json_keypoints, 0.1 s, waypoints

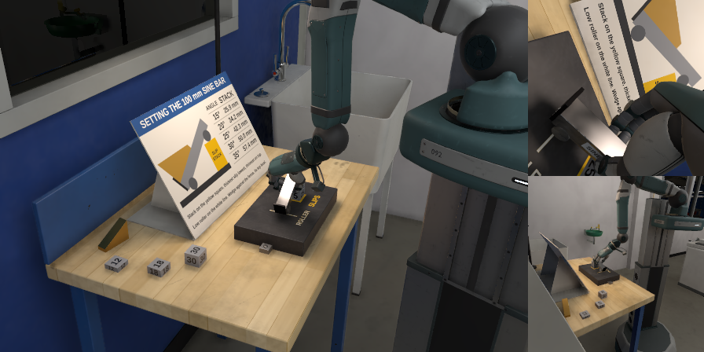R -39 -467 959, -46 -19 -87, 39 -92 0, 23, tips 15 29 124, 21 67 125, 4 67 124. Base. Camera 852 273 1596, -65 -60 -46, -69 73 2
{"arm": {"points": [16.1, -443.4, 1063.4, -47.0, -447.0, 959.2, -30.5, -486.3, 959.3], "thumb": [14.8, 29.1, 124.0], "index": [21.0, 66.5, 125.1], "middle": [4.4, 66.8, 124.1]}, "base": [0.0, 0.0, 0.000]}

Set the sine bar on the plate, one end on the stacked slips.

{"arm": {"points": [15.2, -444.4, 1060.6, -43.9, -452.6, 955.4, -32.9, -479.8, 955.4], "thumb": [14.7, 33.0, 123.0], "index": [21.0, 64.0, 124.6], "middle": [4.4, 65.8, 124.6]}, "base": [1.3, 0.0, -0.001]}
